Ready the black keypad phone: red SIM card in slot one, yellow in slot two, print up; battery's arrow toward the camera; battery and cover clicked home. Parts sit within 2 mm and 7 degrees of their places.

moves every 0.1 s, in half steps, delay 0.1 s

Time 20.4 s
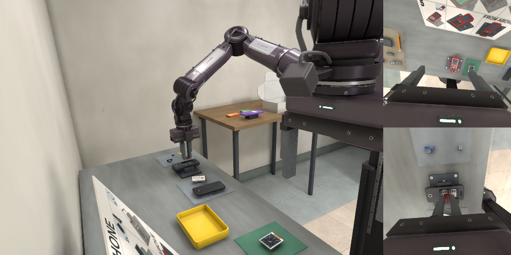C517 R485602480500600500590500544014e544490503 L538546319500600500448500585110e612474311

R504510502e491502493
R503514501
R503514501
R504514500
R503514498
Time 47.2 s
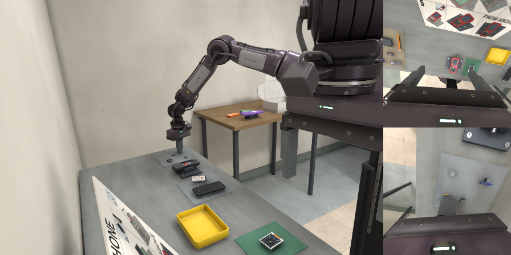C517 R475615525500600500425500433000e527497485 L538546319500600500448500585110e612474311

R496500514500512500500
R495500519500516500500
R493500520500518500500
R492500521500520500500
R492500521501520502500
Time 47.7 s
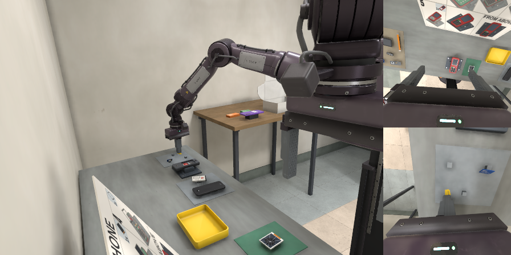C517 R473615529500600500417500444000e528500488 L538546319500600500448500585110e612474311

R494500517501518502500
R496500516500514500500
R497500511500508500500
R500500507501506502500
hold
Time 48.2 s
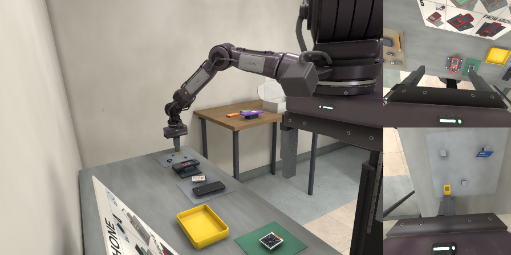C517 R471615533500600499410500456000e528504492 L538546319500600500448500585110e612474311

hold
R501496502
R501494502
R502486499
R502478496500500500524
